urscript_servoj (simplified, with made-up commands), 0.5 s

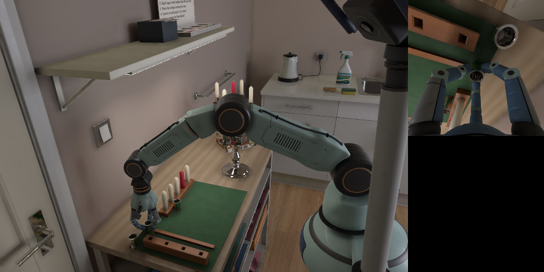R joints -14 54 67 -1 54 26, 608 159 46, -1 0 -100, 98 -18 -1, 22, tips 0 -18 146, 17 10 146, -17 10 146. Torso joints 309. Base. Camera 82 816 775, 37 -82 -43, -92 -39 -4
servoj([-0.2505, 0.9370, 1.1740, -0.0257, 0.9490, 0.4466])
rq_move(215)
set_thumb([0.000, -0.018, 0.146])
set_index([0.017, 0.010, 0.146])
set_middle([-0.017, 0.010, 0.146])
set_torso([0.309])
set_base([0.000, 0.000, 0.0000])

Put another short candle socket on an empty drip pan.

servoj([-0.1861, 0.8173, 1.1988, 0.0522, 1.0827, 0.3413])
rq_move(241)
set_thumb([0.000, -0.006, 0.140])
set_index([0.002, 0.001, 0.138])
set_middle([-0.003, 0.000, 0.138])
